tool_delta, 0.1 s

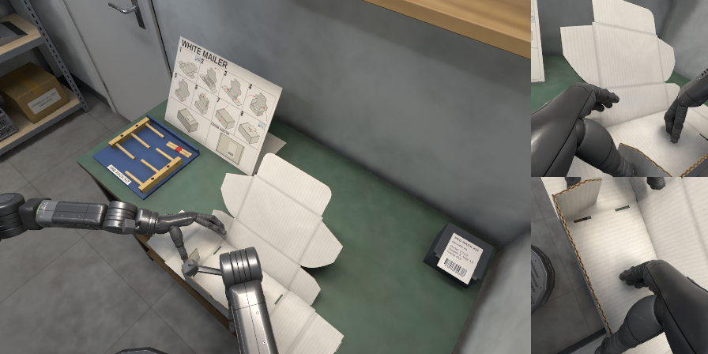R -69 815 218, -8 86 -51, 6 52 85, 96, tips 14 -12 123, 21 105 125, 4 105 126, -12 107 122, -28 104 102. L -155 799 365, 63 59 -50, -73 23 -65, 96, tips 13 15 122, 21 -106 124, 4 -106 126, -12 -107 122, -28 -102 103. Base. Camera 862, 0 81 59, 100 0 0

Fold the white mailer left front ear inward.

R500502511504501499500t501503501i500502499m501516498r500501500 L518496529500500500500t502495502i500501500m500500500r500500500l500498499 B500500500
